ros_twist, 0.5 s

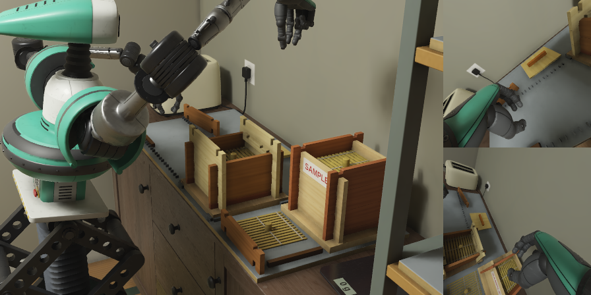R 497 -247 496, 0 1 -100, 82 57 0, 31, tips 15 24 124, 24 70 125, 6 69 125, -10 40 66, -21 39 59. L 402 310 154, 3 0 -100, -100 1 -3, 24, tips 15 -27 125, 24 -66 125, 6 -66 125, -10 -40 66, -21 -39 59. Base. Camera -234 -1419 842, 39 82 -41, 90 -43 0

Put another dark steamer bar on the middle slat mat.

right_twist: {linear: {x: 0.000, y: 0.000, z: 0.000}, angular: {x: 0.00, y: 0.00, z: 0.00}}
right_gripper: {position: 0.031}
right_thumb: {thumb_x: 0.000, thumb_y: 0.000, thumb_z: 0.000}
right_index: {index_x: 0.000, index_y: 0.000, index_z: 0.000}
right_middle: {middle_x: 0.000, middle_y: 0.000, middle_z: 0.000}
right_ring: {ring_x: 0.000, ring_y: 0.000, ring_z: 0.000}
right_little: {little_x: 0.000, little_y: 0.000, little_z: 0.000}
left_twist: {linear: {x: -0.061, y: 0.173, z: -0.120}, angular: {x: 0.00, y: -0.01, z: 0.02}}
left_gripper: {position: 0.024}
left_thumb: {thumb_x: 0.000, thumb_y: 0.000, thumb_z: 0.000}
left_index: {index_x: 0.000, index_y: 0.000, index_z: 0.000}
left_middle: {middle_x: 0.000, middle_y: 0.000, middle_z: 0.000}
left_ring: {ring_x: 0.000, ring_y: 0.000, ring_z: 0.000}
left_little: {little_x: 0.000, little_y: 0.000, little_z: 0.000}
cmd_vel: {linear: {x: 0.000, y: 0.000}, angular: {z: 0.000}}
